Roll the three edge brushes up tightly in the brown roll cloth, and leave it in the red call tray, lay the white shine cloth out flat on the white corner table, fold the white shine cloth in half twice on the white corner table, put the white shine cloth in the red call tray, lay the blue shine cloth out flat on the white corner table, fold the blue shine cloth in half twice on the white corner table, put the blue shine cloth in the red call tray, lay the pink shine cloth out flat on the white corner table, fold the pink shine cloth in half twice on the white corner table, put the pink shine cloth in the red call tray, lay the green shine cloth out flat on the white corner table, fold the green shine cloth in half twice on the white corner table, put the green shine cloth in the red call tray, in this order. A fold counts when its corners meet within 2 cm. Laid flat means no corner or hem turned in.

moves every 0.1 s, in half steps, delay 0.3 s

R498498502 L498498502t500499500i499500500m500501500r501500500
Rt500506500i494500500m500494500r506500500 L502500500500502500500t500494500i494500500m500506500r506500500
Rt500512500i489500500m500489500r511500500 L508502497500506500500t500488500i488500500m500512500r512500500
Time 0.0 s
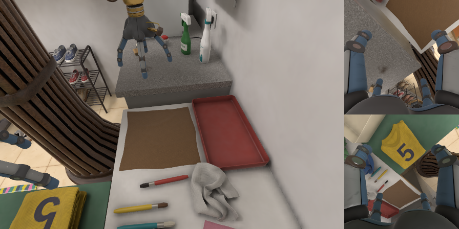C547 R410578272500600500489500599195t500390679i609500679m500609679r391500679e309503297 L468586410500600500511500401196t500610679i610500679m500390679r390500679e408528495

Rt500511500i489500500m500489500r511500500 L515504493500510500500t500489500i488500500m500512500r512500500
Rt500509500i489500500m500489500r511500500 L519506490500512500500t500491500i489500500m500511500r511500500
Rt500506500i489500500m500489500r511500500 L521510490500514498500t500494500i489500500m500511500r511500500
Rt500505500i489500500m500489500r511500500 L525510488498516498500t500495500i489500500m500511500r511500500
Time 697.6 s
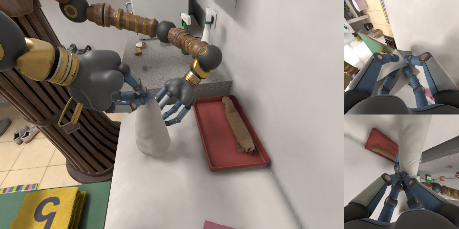C547 R480567328551574544478461590001t500491681i511499684m498512684r491500683e364560247 L485613349434567465540570559023t500521678i521500678m500479679r480500679e489577469

Lt500496500i495500500m500505500r506500499
Lt500496500m500505500r506500499
Lt500496500i495500500m500505500r506500500
Lt500495500i495500500m500506500
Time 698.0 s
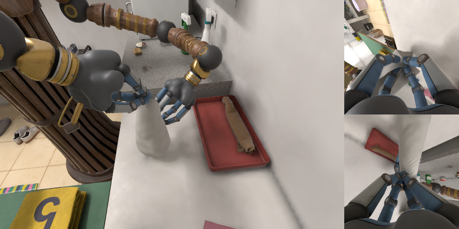C547 R480567328551574544478461590001t500491681i511499684m498512684r491500683e364560247 L485613349434567465540570559012t500516679i517500679m500484679r485500679e489577469

Lt500494500i494500500m500507499r508501500
Lt500493499i493499499m500509500r510501499
Lt500495498i491499499m500511499r511501498
Lt500497498i490498500r507502497
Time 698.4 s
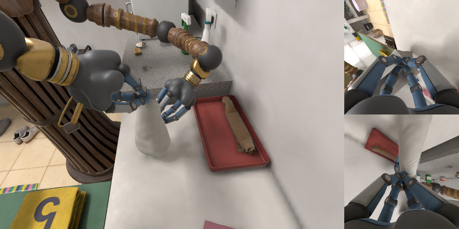C547 R480567328551574544478461590001t500491681i511499684m498512684r491500683e364560247 L485613349434567465540570559007t500513680i514501680m500487681r488499681e489577469

Li488498498m500507496
Lt500487494i483498489m500520490r519501491
Lt500480489i473498479m501531481r531501482
Lt500475484i466498471m502540473r541501473
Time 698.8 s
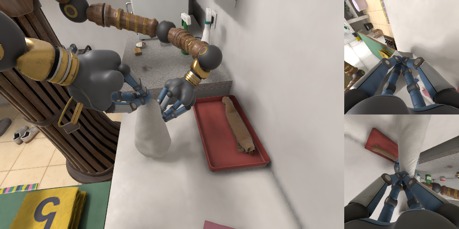C547 R480567328551574544478461590001t500491681i511499684m498512684r491500683e364560247 L485613349434567465540570559005t500513681i512502684m500488685r489499684e489577469

Li465498473m501539474r540501474
hold
hold
hold
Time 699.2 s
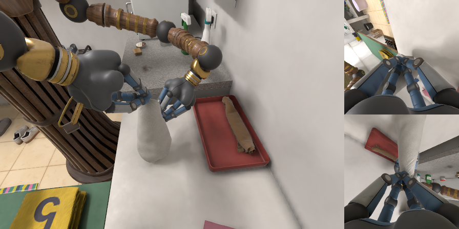C547 R480567328551574544478461590001t500491681i511499684m498512684r491500683e364560247 L485613349434567465540570559000t500510680i511502682m500490683r490499684e489577469

hold
hold
hold
hold
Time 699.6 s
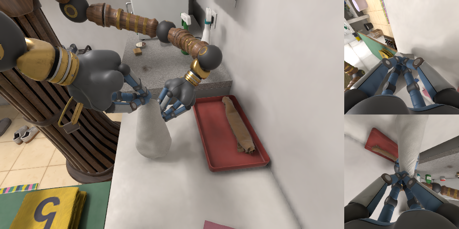C547 R480567328551574544478461590001t500491681i511499684m498512684r491500683e364560247 L485613349434567465540570559001t500510680i511502682m500490683r490499684e489577469

hold
hold
hold
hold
